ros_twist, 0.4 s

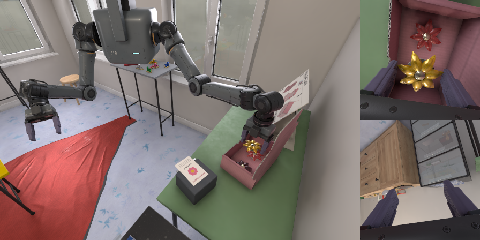R 593 -193 962, 69 47 -56, -56 83 0, 82. L 506 674 908, 0 0 -100, 66 76 0, 79. Base. Camera 1020 437 1420, -78 -11 -62, -13 99 -2

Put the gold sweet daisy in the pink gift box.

right_twist: {linear: {x: 0.000, y: 0.000, z: 0.000}, angular: {x: 0.00, y: 0.00, z: 0.00}}
right_gripper: {position: 0.082}
left_twist: {linear: {x: 0.012, y: 0.015, z: -0.157}, angular: {x: 0.00, y: 0.00, z: 0.00}}
left_gripper: {position: 0.076}
cmd_vel: {linear: {x: 0.000, y: 0.000}, angular: {z: 0.000}}
